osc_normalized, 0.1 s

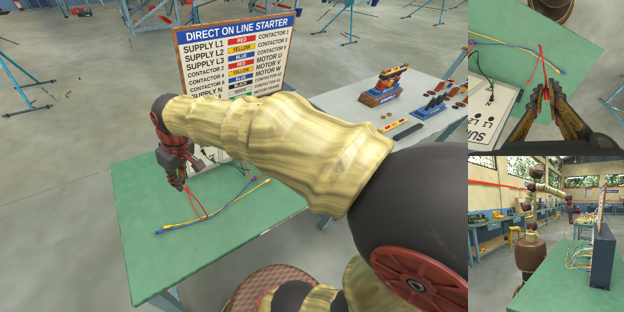R 463 152 289, 14 10 -98, -50 86 2, 12. Base. Head -25 46. Camera 46 158 803, 63 -30 -72, -43 -90 0

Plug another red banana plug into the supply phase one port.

[0.134, -0.110, -0.018, 0.002, -0.001, -0.157, 0.91, 0.000, 0.000, 0.000, 0.000, 0.000]
